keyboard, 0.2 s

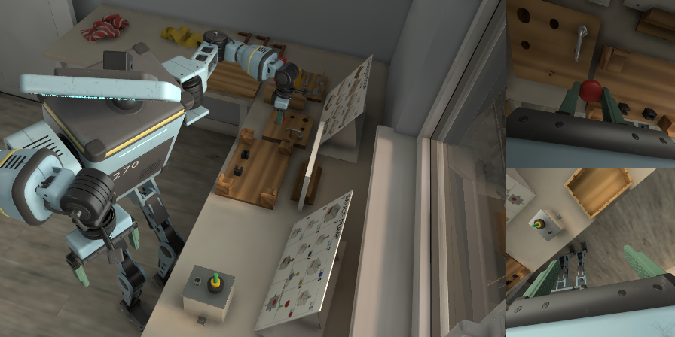R -238 778 460, 0 100 0, -67 0 -74, 110. L 188 1095 1324, 1 100 0, -27 0 -96, 36. Base. Camera 1234, 5 72 69, 100 -7 0

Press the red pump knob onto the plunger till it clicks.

L> a5 r13 s57 x35
